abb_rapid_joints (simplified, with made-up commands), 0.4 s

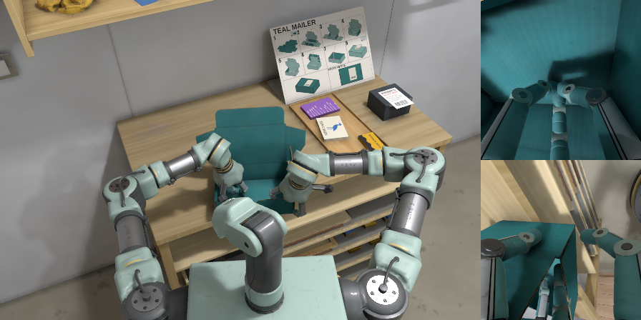R joints 96 35 -98 118 -135 91 95, 505 -110 52, 35 10 -93, -76 61 -22, 58, tips 0 -36 147, 31 18 146, -34 17 147. L joints 84 23 -85 85 -127 88 144, 598 46 16, 21 -23 -95, -26 92 -28, 0, tips 0 1 144, 4 -7 146, -6 -6 147. Torso joints 307. Base. Camera -382 19 1061, 73 1 -68, -4 -100 -5
T_ROB_R: MoveAbsJ [96.1,35.3,-97.5,118.2,-134.6,91.0,95.5], v10, fine, tool0;
T_ROB_R: g_MoveTo 57.7;
T_ROB_R: Set_thumb [0.0,-36.4,146.7];
T_ROB_R: Set_index [31.5,18.2,146.5];
T_ROB_R: Set_middle [-33.7,17.0,146.6];
T_ROB_L: MoveAbsJ [83.6,23.0,-84.9,85.1,-126.9,88.3,143.6], v10, fine, tool0;
T_ROB_L: g_MoveTo 0.0;
T_ROB_L: Set_thumb [0.0,1.3,144.4];
T_ROB_L: Set_index [4.2,-7.1,145.7];
T_ROB_L: Set_middle [-5.7,-6.1,146.9];
Set_torso [307.3];
Set_base [0.0,0.0,0.0];

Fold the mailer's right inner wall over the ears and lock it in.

T_ROB_R: MoveAbsJ [99.1,33.5,-103.5,114.3,-133.4,87.5,78.9], v60, fine, tool0;
T_ROB_R: g_MoveTo 27.7;
T_ROB_R: Set_thumb [0.0,-20.9,141.7];
T_ROB_R: Set_index [13.3,7.8,139.5];
T_ROB_R: Set_middle [-13.2,7.7,139.6];
T_ROB_L: MoveAbsJ [82.8,22.9,-85.3,84.7,-126.8,87.9,143.2], v20, fine, tool0;
T_ROB_L: g_MoveTo 43.6;
T_ROB_L: Set_thumb [0.0,-23.9,125.2];
T_ROB_L: Set_index [-28.0,16.2,113.4];
T_ROB_L: Set_middle [28.6,16.0,112.8];
